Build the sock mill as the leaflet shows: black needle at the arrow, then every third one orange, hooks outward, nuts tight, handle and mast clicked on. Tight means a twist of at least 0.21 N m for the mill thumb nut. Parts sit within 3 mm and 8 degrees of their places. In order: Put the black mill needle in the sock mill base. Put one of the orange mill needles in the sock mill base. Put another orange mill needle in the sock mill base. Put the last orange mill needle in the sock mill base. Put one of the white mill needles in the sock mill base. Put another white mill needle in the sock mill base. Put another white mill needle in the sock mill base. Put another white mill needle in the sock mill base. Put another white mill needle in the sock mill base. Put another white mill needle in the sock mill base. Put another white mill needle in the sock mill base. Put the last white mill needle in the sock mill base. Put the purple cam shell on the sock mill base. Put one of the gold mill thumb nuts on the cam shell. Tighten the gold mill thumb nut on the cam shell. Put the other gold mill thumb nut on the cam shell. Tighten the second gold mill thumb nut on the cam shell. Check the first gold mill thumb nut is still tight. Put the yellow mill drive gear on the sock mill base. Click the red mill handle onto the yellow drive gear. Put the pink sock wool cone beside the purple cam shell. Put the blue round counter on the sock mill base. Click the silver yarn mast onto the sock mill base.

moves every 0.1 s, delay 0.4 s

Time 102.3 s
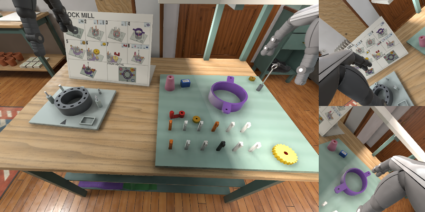C547 R572539318500600500498500600096t515488623i521606624m504606625e622540273 L451526323500600500501500400096t515512623i521394624m504394625e396523282 E498548

hold
Rm500498500
Ri498500500m500481499
Ri496500500m500456485
Ri495500500m501444462
Rm502457456
Ri498500500m502480467
Rm501495486
Rm501498493
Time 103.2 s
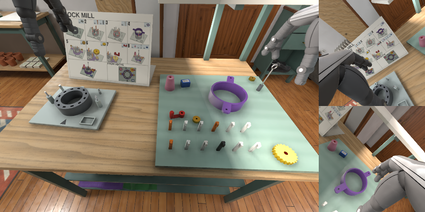C547 R572539318500600500498500600087t515488623i519605624m504574618e622540273 L451526323500600500501500400096t515512623i521394624m504394625e396523282 E498548

Rm500500495
L499496500501500499500
L499491499502501497500e497495496
L496482498503501494500e492492491
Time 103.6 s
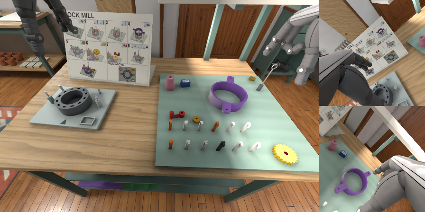C547 R572539318500600500498500600071t515488623i516605624m506543579e622540273 L451526323500600500501500400096t515512623i521394624m504394625e396523282 E498548

L492472498505502491500
L487463497508503488500
L483458495509504486500
L477456493510504485500
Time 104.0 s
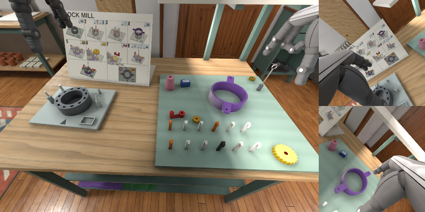C547 R572539318500600500498500600072t515488623i516605624m506544574e622540273 L451524323503600501501501400096t515512623i521394624m504394625e395522282 E498548

L473458491510504484500
L468462490510504484500
L464465489511503485500
L460469488511503485500
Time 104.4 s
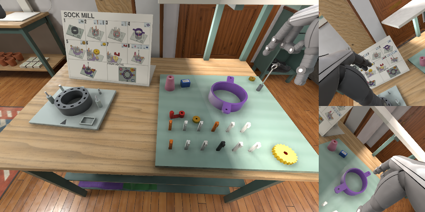C547 R572539318500600500498500600072t515488623i516605624m506544574e622540273 L445507322522597512497513401096t515512623i521394624m504394625e391520277 E498548

L456474487510503484500
L452481487510502484500
L449486487510501485500
L447492487509501486500
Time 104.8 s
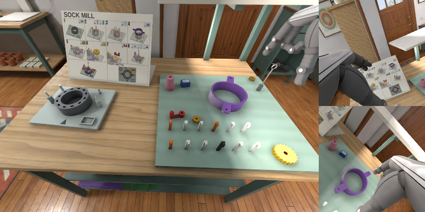C547 R572539318500600500498500600072t515488623i516605624m506544574e622540273 L432490318544586525497529404096t515512623i521394624m504394625e383521268 E498548

L447499488508500487500e483517461
L451505490507499488500e486517460
L457508491505498490500e490513463
L462510492504498492500e494510471
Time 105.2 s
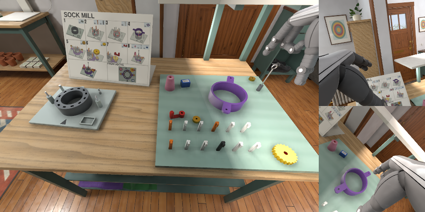C547 R572539318500600500498500600072t515488623i516605624m506544574e622540273 L411482313564569534502543410096t515512623i521394624m504394625e375528257 E498548

L464512492503498493500e498516488
L463516494502497494500e501521502
L461520494502496494500
L459526493501495494500
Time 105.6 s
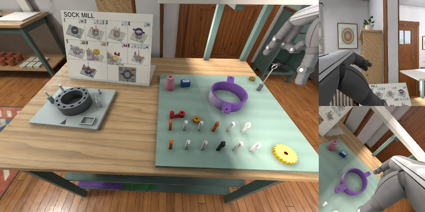C547 R572539317500600500498500600072t515488623i516605624m506544574e622540273 L391483309574554541512550414096t515512623i521394624m504394625e369535241 E498548

L458531493499494494500
L459535494496493496500
L461538495494493497500
L464540496492493498500
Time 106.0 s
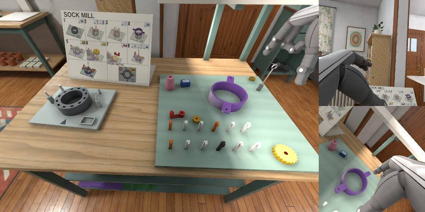C547 R572539318500600500498500600072t515488623i516605624m506544574e622539273 L375490306576544547521553418096t515512623i521394624m504394625e368543239 E498548

L467542497490492500500
L470543497488492502500
L472544498486493503500
L475545498484493503500
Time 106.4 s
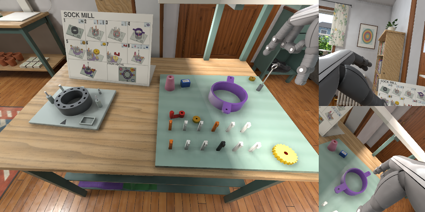C547 R572539318500600500498500600072t515488623i516605624m506544574e622539273 L357505304574541553533546418096t515512623i521394624m504394625e370552241 E498548

L478545498483493504500
L481545498482494505500
L483544497481495505500
L484544496482496505500
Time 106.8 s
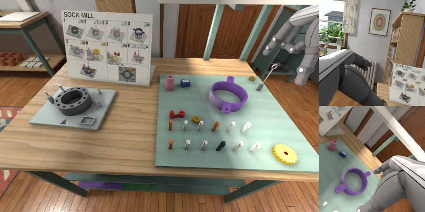C547 R572539318500600500498500600072t515488623i516605624m506544574e622539273 L344524303567553552541532415096t515512623i521394624m504394625e370555238 E498548

L485544495482496505500
L487544493482496505500
L488543491481497505500
L489543489481498505500
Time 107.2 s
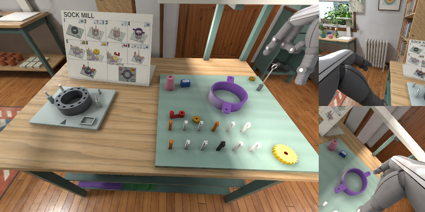C547 R572539318500600500498500600072t515488623i516605624m506544574e622539272 L336544301559569541547512413096t515512623i521394624m504394625e370556235 E498548

L489542487482498505500
L490543485482498505500
L491543483482498505500
L492543480482499505500
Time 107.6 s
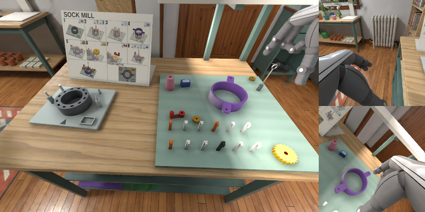C547 R572539318500600500498500600072t515488623i516605624m506544574e622539273 L330563297552582523551492414096t515512623i521394624m504394625e370557233 E498548

L492542477481499505500
L492541474481499505500
L492540472482500505500
L493540470482501505500
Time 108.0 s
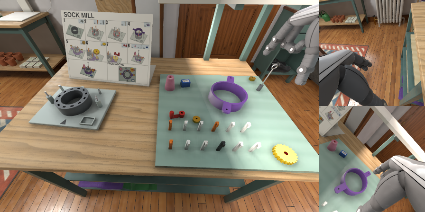C547 R572539318500600500498500600072t515488623i516605624m506544574e622539273 L325582289545589501555474420096t515512623i521394624m504394625e370558231 E498548

L493539468481501505500
L494538465481501505500
L495536463482501504500
L496535461483502504500
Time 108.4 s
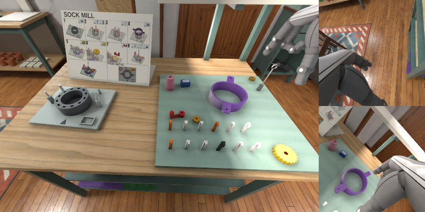C547 R572539318500600500498500600072t515488623i516605624m506544574e622539273 L321600277539589477558457430096t515512623i521394624m504394625e371561229 E498548

L496532460483502504500
L497531458483503504500
L498529457483503504500e503505486
L499528455484503503500
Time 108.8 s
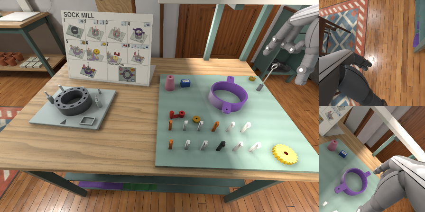C547 R572539318500600500498500600072t515488623i516605624m506544574e622539273 L318616260532582453560444443096t515512623i521394624m504394625e372565225 E498548

L499526454484504503500
L501525453484504502500
L502523453485505502500
L503521452485505502500
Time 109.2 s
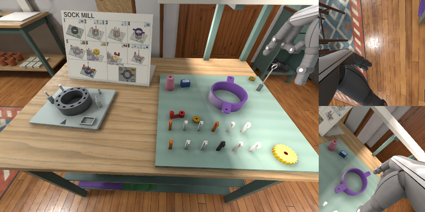C547 R572539318500600500498500600072t515488623i516605624m506544574e622539272 L317629241525569432561434456096t515512623i521394624m504394625e373568220 E498548

L504520451485505502500
L506520451486505501500
L507517457488505500500
L504509476
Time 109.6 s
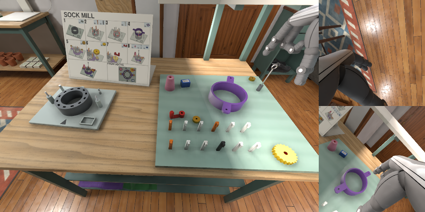C547 R572539318500600500498500600072t515488623i516605624m506544574e622540272 L317639220518552417561428468096t515512623i521394624m504394625e375571214 E498548

L501503493
L500500500
hold
L501502494498501500500
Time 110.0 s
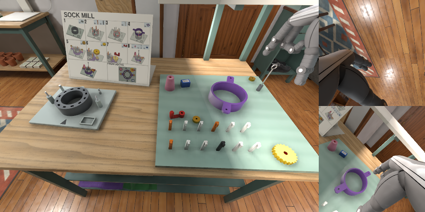C547 R572539318500600500498500600072t515488623i516605624m506544574e622540273 L319646201512536407560423478096t515512623i521394624m504394625e379575207 E498548

L506509475494503499500
L510515458490505499500
L514517451489506498500
L516517451489507497500
L518517452490507497500
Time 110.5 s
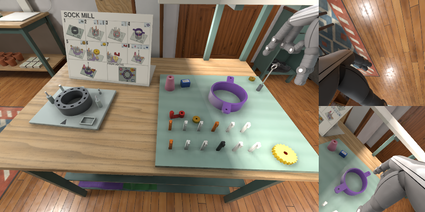C547 R572539318500600500498500600072t515488623i516605624m506544574e622540272 L319646199511535407560423479096t515512623i521394624m504394625e379575206 E498548

L521517453491506497500
L524517455492506496500
L526518456493506495500
L529519458495506494500
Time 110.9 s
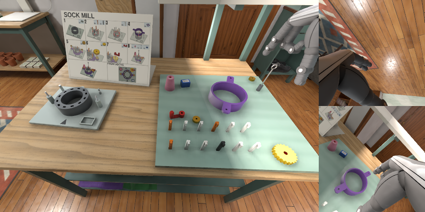C547 R572539318500600500498500600072t515488623i516605624m506544574e622540272 L324652179504520402557419486096t515512623i521394624m504394625e384577198 E498548

L532519460496506494500
L535519463497506493500
L538520466498505493500
L540521470499505493500
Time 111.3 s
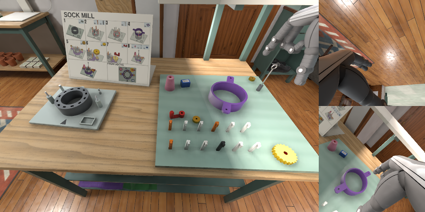C547 R572539318500600500498500600072t515488623i516605624m506544574e622540272 L333659159495507400551414491096t515512623i521394624m504394625e390580190 E498548

L542522473500504493500
L543522477501504493500
L545522481502503492500
L546522484503503492500
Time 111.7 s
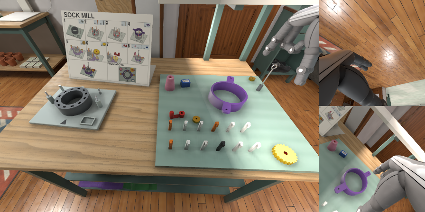C547 R572539318500600500498500600072t515488623i516605624m506544574e622540272 L347667143487503401541409492096t515512623i521394624m504394625e398582182 E498548

L547522487503502493500
L548522491504502493500
L549521495505501493500
L549520498506501493500
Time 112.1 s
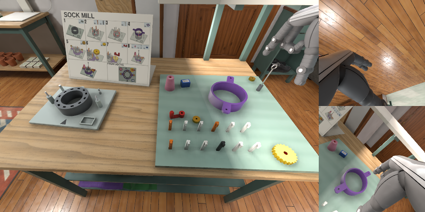C547 R572539318500600500498500600072t515488623i516605624m506544574e622540272 L366677133482506402531405489096t515512623i521394624m504394625e407584176 E498548

L547520500506501493500
L542517502505500494500
L534514504504500496500
L525510504503500497500
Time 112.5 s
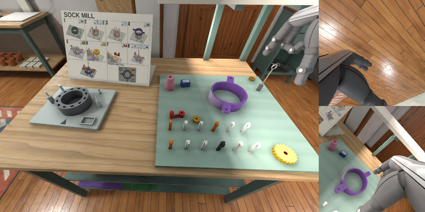C547 R572539318500600500498500600072t515488623i516605624m506544574e622540272 L386687128480513403520404483096t515512623i521394624m504394625e417587173 E498548

L516506502502500498500
L507503501
hold
hold
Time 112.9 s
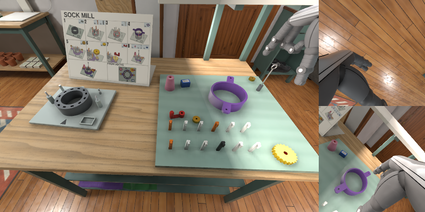C547 R572539318500600500498500600072t515488623i516605624m506544574e622540272 L404694129481522404512404476096t515512623i521394624m504394625e425589172 E498548

hold
L500499500
R500501500 L500498500
L500497500
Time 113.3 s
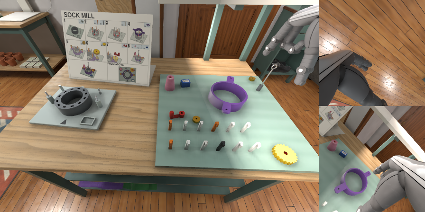C547 R572539318500600500498500600072t515488623i516605624m506544574e622540272 L409696129481524405510404474096t515512623i521394624m504394625e427590172 E498548

Re500499497 L500495500e499494498
Re501497495 L500493500e499493498
Re502495493 L500492500e499492498
Re502495493 L500491500e499491497
Re502494492 L500490500501500500500e500489496
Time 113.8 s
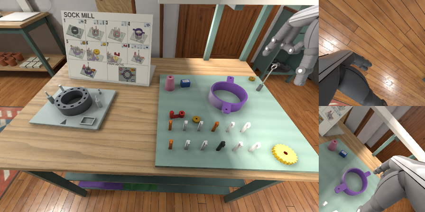C547 R572539318500600500498500600072t515488623i516605624m506544574e622540272 L409695129481524405510404474096t515512623i521394624m504394625e427589171 E498548

R500501500e503494491 L500488500e500487496
Re503492490 L500487500e500486496
Re503491489 L500486500e499486496
Re503491489 L500484500e499485495
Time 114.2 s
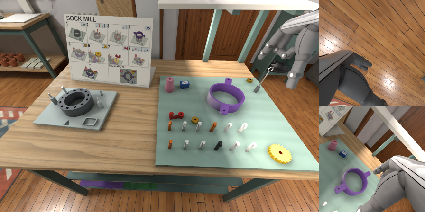C548 R566540319500600500496500600072t515488623i516605624m506544574e618539272 L407693127483524404510404474096t515512623i521394624m504394625e424587168 E498548

Re503490488 L500482500e500483494
Re503489488 L500482500e500482494
Re503488487 L500481500e499482494
Re503487487 L500480500e499480494
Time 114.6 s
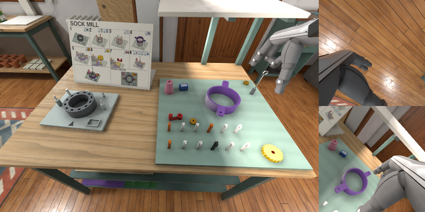C548 R571549325500600500497500600072t515488623i516605624m506544574e624544274 L411695134483525405510404473096t515512623i521394624m504394625e428589172 E498548

Re502487487 L500479500e499480494
Re502487488 L500478500e500479494
Re502486488 L500478500e500479494
Re502485488 L500478500e499478493
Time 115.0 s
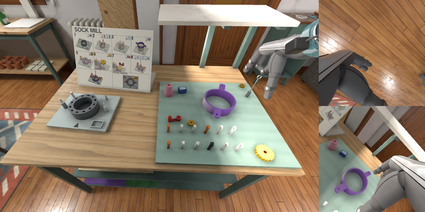C548 R569560329500600500498500600072t515488623i516605624m506544574e622551272 L406698140481525405510404473096t515512623i521394624m504394625e424592176 E498548

Re501486489 L500477500e499478492
Re501487490 L500476499e499477492
Re501486490 L500476500e499477493
Re500485490 L500477500e499478494
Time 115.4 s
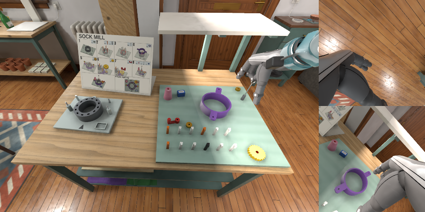C548 R572571334500600500498500600072t515488623i516605624m506544574e626556272 L410700145482525405510404473096t515512623i521394624m504394625e427594177 E498548

Re500485491 L500479500e499480496
Re500486491 L500479500e499480496
Re500485492 L499479500e500480496
Re500486492 L500479499e500481496
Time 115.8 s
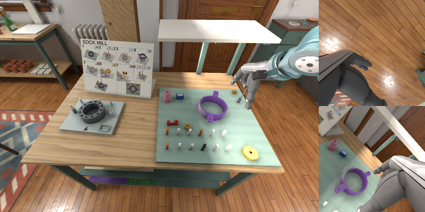C547 R568576336500600500497500600072t515488623i516605624m506544574e623554270 L408694146482525405510404473096t515512623i521394624m504394625e424589175 E498548

Re499486493 L500480499e500481497
Re499486493 L500479500e499480497
R500500500e499485493 L500479500e499480497
Re499485494 L500480500e500480497
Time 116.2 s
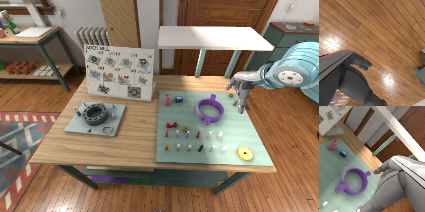C548 R568590338500600500497500600072t515488623i516605624m506544574e623562268 L407700148482525405510404473096t515512623i521394624m504394625e423595176 E498548

Re498486494 L500480500e500481498
Re498486494 L500481500e500482499
R500499500e498486495 L500482500e500483501
Re498487495 L500484500e500484501
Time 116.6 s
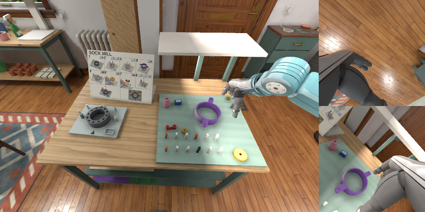C548 R568596341500600500497500600072t515488623i516605624m506544574e623562269 L408696151483525405510404473096t515512623i521394624m504394625e424592177 E498548

Re498489496 L500485500e500485500
Re499490497 L500486500e500487499
Re499491497 L500487500e500488498
R500499500e499493498 L500488499e500489498
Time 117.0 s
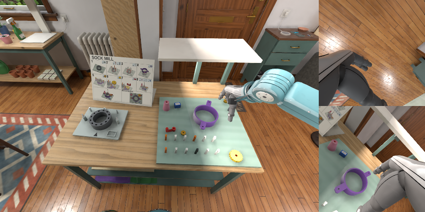C548 R568605345500600500496500600072t515488623i516605624m506544574e622565271 L409697154483525405510404473096t515512623i521394624m504394625e424592179 E498548

Re499494498 L500489500e499490499
R500499500 L500491500e499492499
L500493500e500494499
L500495500e500495499
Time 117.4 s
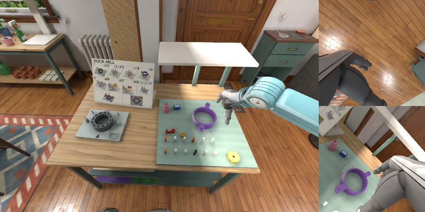C547 R567611347500600500497500600072t515488623i516605624m506544574e620567271 L407698157482525405510404473096t515512623i521394624m504394625e423593182 E498548

L500496500e500497500
L500497500
hold
hold
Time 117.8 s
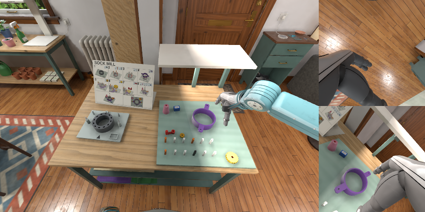C548 R568616346500600500497500600072t515488623i516605624m506544574e620569268 L407699155482525405510404473096t515512623i521394624m504394625e422594180 E498548

L500500500499500500500
hold
hold
B501503503
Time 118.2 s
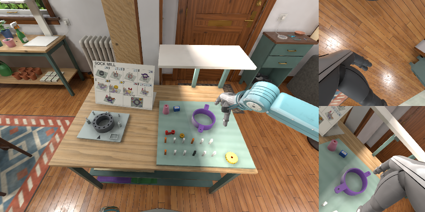C548 R568617346500600500497500600072t515488623i516605624m506544574e620569268 L407699156482525405510404473096t515512623i521394624m504394625e422594180 E498548

B505513512
B511526525
B516539536
B518548544
